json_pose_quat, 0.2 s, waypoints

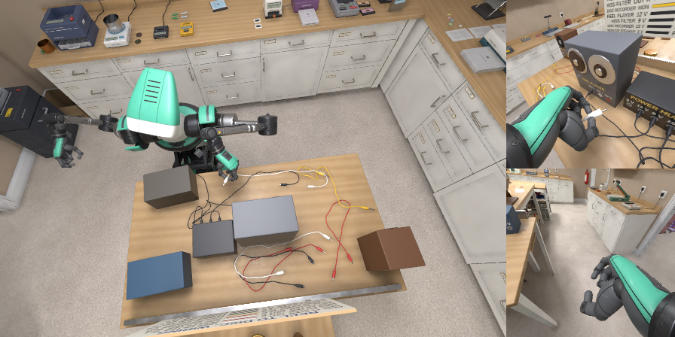R 251 -460 153, 29 39 -87, 82 -58 1, 14, tips 17 26 106, 17 68 108, 7 43 74, -10 40 66, -21 39 59. L 451 278 183, 38 -21 -90, -49 -87 0, 0, tips 19 -36 106, 19 -58 108, 6 -45 62, -10 -43 56, -22 -42 51. Base. Camera 852 399 1110, -43 0 -90, 11 99 -5
{"right": {"position": [0.251, -0.460, 0.153], "rotation": [0.111, -0.859, -0.447, -0.226], "gripper": 0.014, "thumb": [0.017, 0.026, 0.106], "index": [0.017, 0.068, 0.108], "middle": [0.007, 0.043, 0.074], "ring": [-0.010, 0.040, 0.066], "little": [-0.021, 0.039, 0.059]}, "left": {"position": [0.451, 0.278, 0.183], "rotation": [0.054, 0.943, -0.248, 0.215], "gripper": 0.000, "thumb": [0.019, -0.036, 0.106], "index": [0.019, -0.058, 0.108], "middle": [0.006, -0.045, 0.062], "ring": [-0.010, -0.043, 0.056], "little": [-0.022, -0.042, 0.051]}, "base": [0.000, 0.000, 0.000]}

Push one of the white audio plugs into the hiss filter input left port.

{"right": {"position": [0.252, -0.459, 0.153], "rotation": [0.113, -0.856, -0.451, -0.226], "gripper": 0.015, "index": [0.018, 0.068, 0.108], "ring": [-0.010, 0.040, 0.065]}, "left": {"position": [0.451, 0.279, 0.183], "rotation": [0.055, 0.943, -0.249, 0.214], "thumb": [0.021, -0.058, 0.090], "index": [0.024, -0.035, 0.091], "middle": [0.007, -0.044, 0.063], "ring": [-0.010, -0.043, 0.055], "little": [-0.022, -0.042, 0.050]}, "base": [0.007, -0.056, 0.000]}
